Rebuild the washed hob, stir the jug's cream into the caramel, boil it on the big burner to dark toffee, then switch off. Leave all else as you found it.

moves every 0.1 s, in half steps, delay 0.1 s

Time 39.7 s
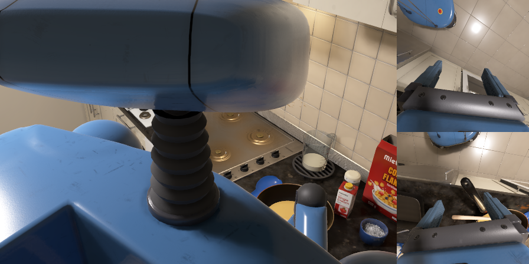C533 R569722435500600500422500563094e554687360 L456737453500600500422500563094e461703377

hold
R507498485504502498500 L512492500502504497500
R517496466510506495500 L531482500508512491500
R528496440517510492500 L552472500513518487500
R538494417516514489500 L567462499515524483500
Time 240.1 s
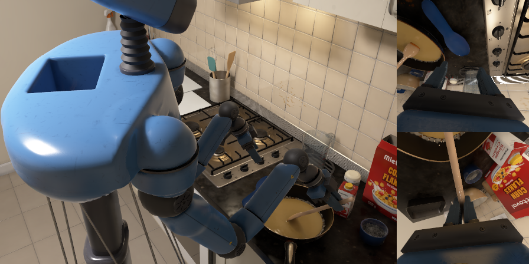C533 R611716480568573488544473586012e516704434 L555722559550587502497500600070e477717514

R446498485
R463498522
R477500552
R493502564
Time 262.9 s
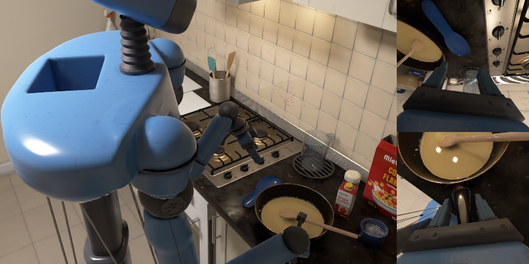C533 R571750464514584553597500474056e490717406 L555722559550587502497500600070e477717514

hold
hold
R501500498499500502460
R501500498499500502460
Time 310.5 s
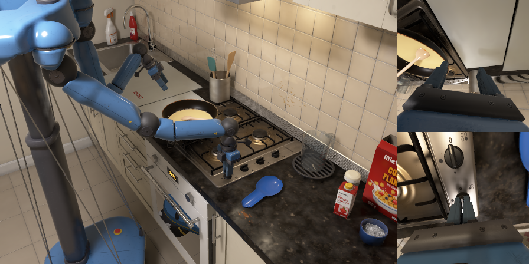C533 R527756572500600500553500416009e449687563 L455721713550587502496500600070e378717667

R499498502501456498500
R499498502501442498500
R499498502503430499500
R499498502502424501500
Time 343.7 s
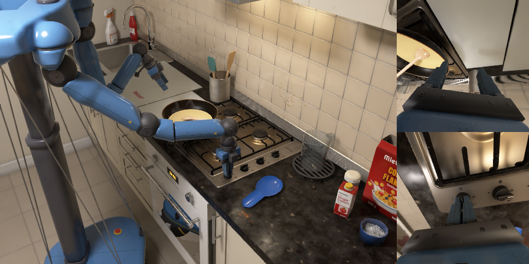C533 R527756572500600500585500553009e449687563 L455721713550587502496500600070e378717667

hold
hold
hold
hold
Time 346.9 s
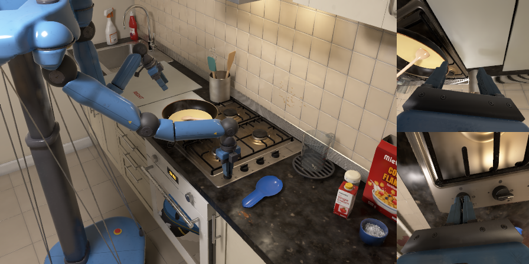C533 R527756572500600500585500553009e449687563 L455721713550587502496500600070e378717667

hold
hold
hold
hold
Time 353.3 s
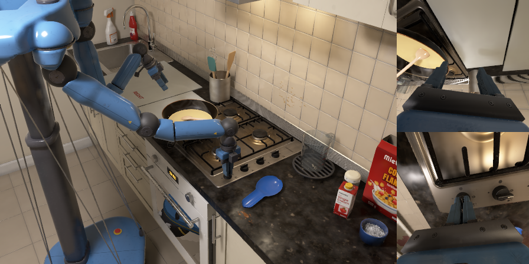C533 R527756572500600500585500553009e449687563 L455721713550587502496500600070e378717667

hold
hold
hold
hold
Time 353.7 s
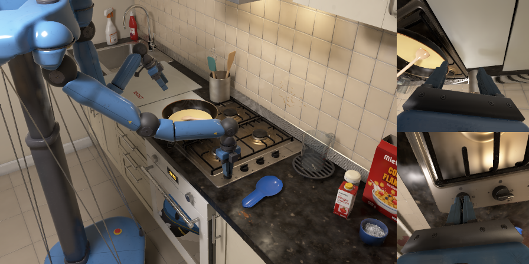C533 R527756572500600500585500553009e449687563 L455721713550587502496500600070e378717667

hold
hold
hold
hold
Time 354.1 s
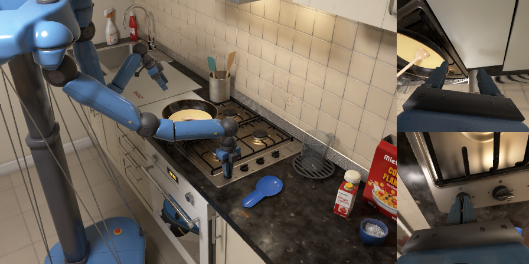C533 R527756572500600500585500553009e449687563 L455721713550587502496500600070e378717667

hold
hold
hold
hold
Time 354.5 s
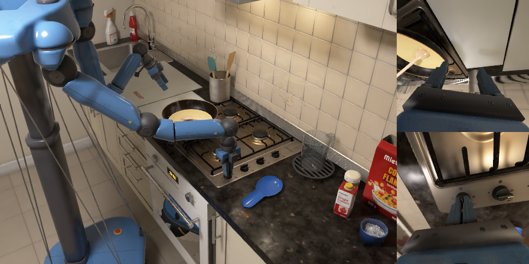C533 R527756572500600500585500553009e449687563 L455721713550587502496500600070e378717667

hold
hold
hold
hold
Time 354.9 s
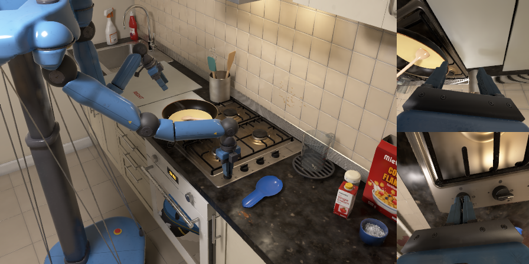C533 R527756572500600500585500553009e449687563 L455721713550587502496500600070e378717667

hold
hold
hold
hold
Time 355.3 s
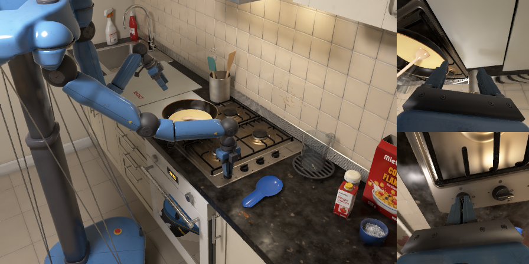C533 R527756572500600500585500553009e449687563 L455721713550587502496500600070e378717667

hold
hold
hold
hold
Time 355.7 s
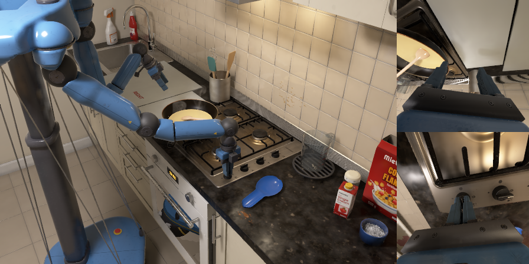C533 R527756572500600500585500553009e449687563 L455721713550587502496500600070e378717667

hold
hold
hold
hold
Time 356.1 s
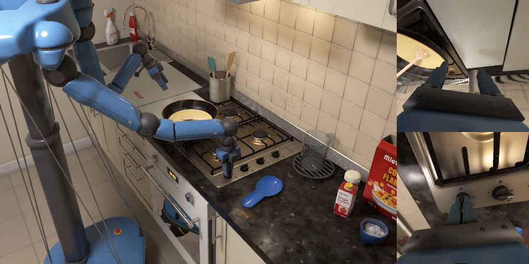C533 R527756572500600500585500553009e449687563 L455721713550587502496500600070e378717667

hold
hold
hold
hold
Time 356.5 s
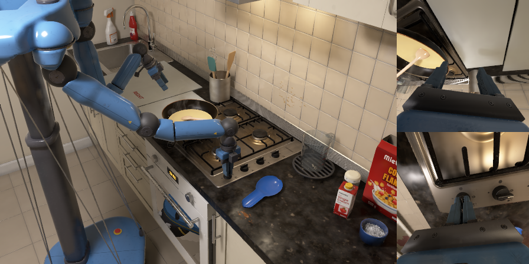C533 R527756572500600500585500553009e449687563 L455721713550587502496500600070e378717667

hold
hold
hold
hold
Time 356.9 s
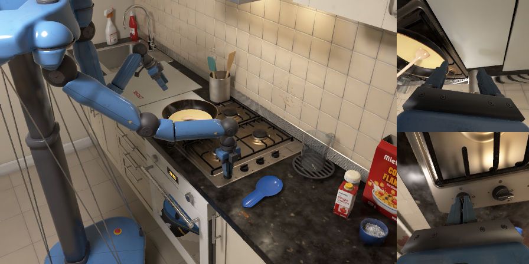C533 R527756572500600500585500553009e449687563 L455721713550587502496500600070e378717667

hold
hold
hold
hold
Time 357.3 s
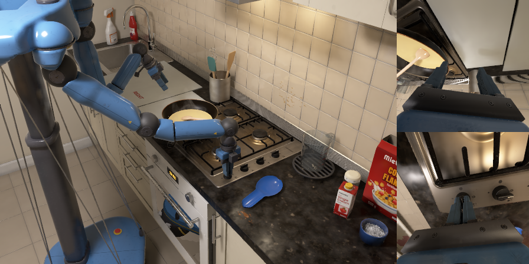C533 R527756572500600500585500553009e449687563 L455721713550587502496500600070e378717667

hold
hold
hold
hold
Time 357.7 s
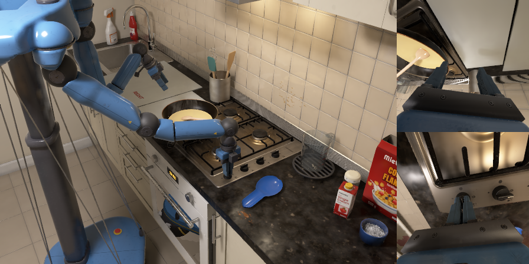C533 R527756572500600500585500553009e449687563 L455721713550587502496500600070e378717667

hold
hold
hold
hold
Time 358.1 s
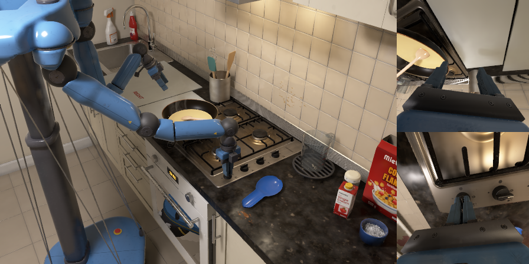C533 R527756572500600500585500553009e449687563 L455721713550587502496500600070e378717667

hold
hold
hold
hold
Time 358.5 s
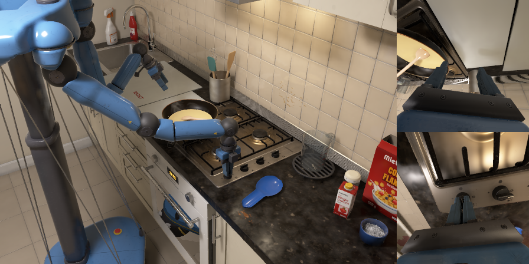C533 R527756572500600500585500553009e449687563 L455721713550587502496500600070e378717667

hold
hold
hold
hold
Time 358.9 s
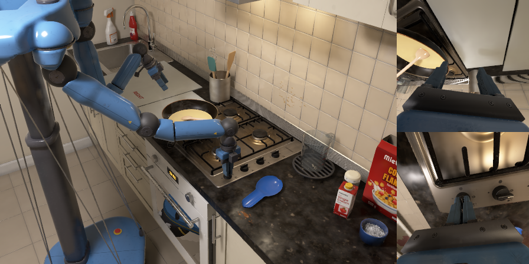C533 R527756572500600500585500553009e449687563 L455721713550587502496500600070e378717667

hold
hold
hold
hold
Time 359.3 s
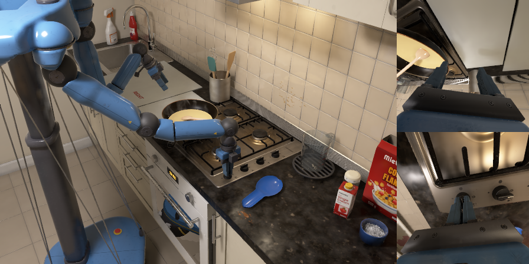C533 R527756572500600500585500553009e449687563 L455721713550587502496500600070e378717667

hold
hold
hold
hold
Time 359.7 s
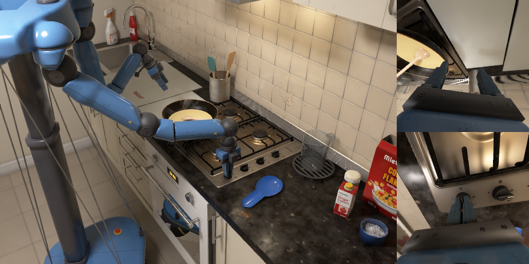C533 R527756572500600500585500553009e449687563 L455721713550587502496500600070e378717667

hold
hold
hold
hold
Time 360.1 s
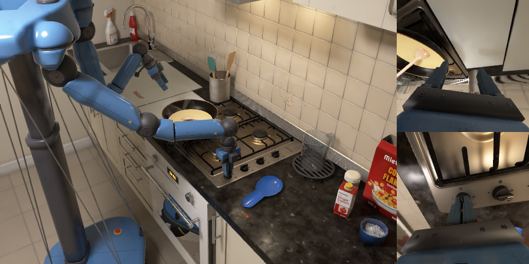C533 R527756572500600500585500553009e449687563 L455721713550587502496500600070e378717667

hold
hold
hold
hold
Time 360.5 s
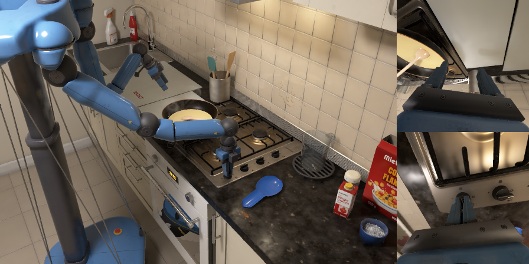C533 R527756572500600500585500553009e449687563 L455721713550587502496500600070e378717667

hold
hold
hold
hold
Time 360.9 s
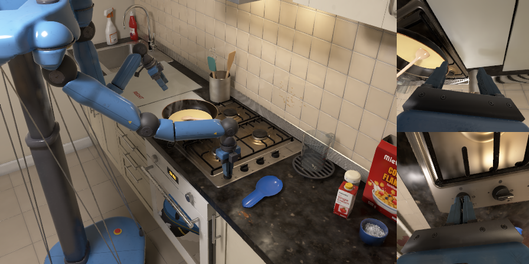C533 R527756572500600500585500553009e449687563 L455721713550587502496500600070e378717667

hold
hold
hold
hold
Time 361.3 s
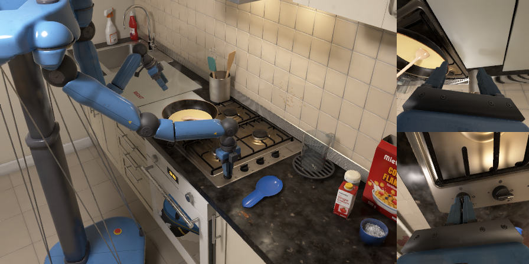C533 R527756572500600500585500553009e449687563 L455721713550587502496500600070e378717667

hold
hold
hold
hold
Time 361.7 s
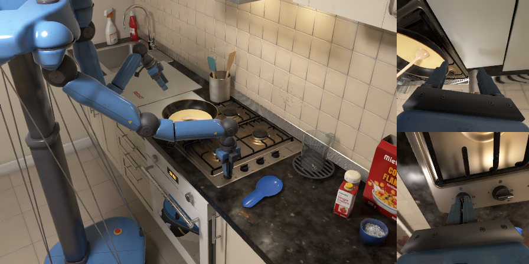C533 R527756572500600500585500553009e449687563 L455721713550587502496500600070e378717667

hold
hold
hold
hold
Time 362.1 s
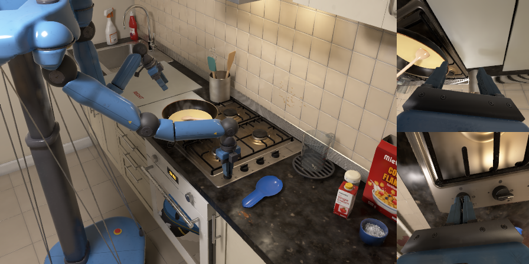C533 R527756572500600500585500553009e449687563 L455721713550587502496500600070e378717667

hold
hold
hold
hold
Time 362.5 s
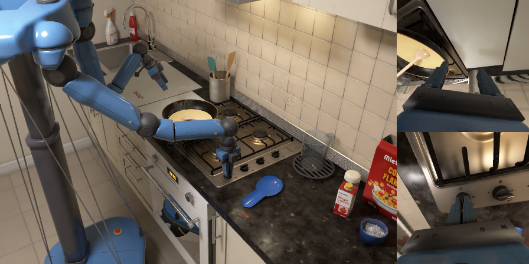C533 R527756572500600500585500553009e449687563 L455721713550587502496500600070e378717667

hold
hold
hold
hold
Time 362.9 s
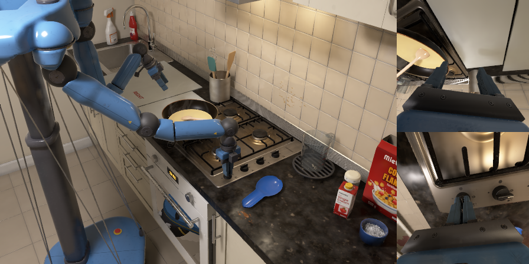C533 R527756572500600500585500553009e449687563 L455721713550587502496500600070e378717667

hold
hold
hold
hold
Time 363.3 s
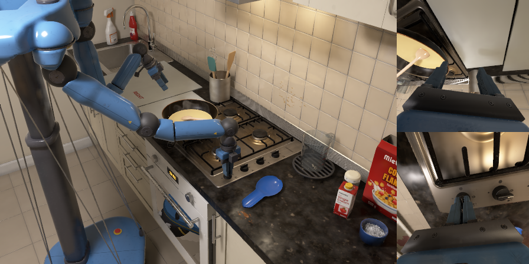C533 R527756572500600500585500553009e449687563 L455721713550587502496500600070e378717667

hold
hold
hold
hold
